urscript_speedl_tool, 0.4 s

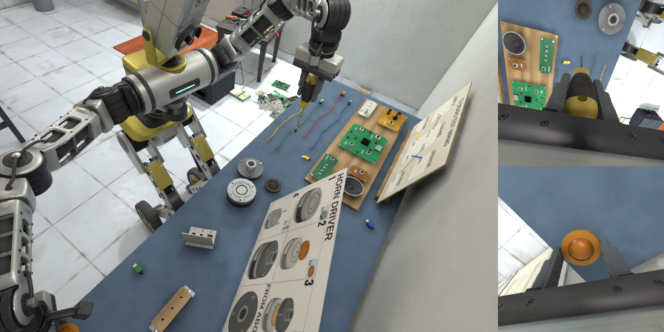R -313 692 90, 0 100 0, 50 0 -87, 54. L 208 446 642, 0 100 0, -81 0 59, 32. Base. Camera 1538, 8 77 64, 99 -10 0

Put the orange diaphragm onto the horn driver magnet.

speedl(in_tool([0.128, -0.041, -0.141, 0.00, 0.00, 0.00]), a=5) # right
rq_move(137) # right
speedl(in_tool([0.000, 0.000, 0.000, 0.00, 0.00, 0.00]), a=5) # left
rq_move(214) # left
set_base([0.000, 0.000, 0.000])
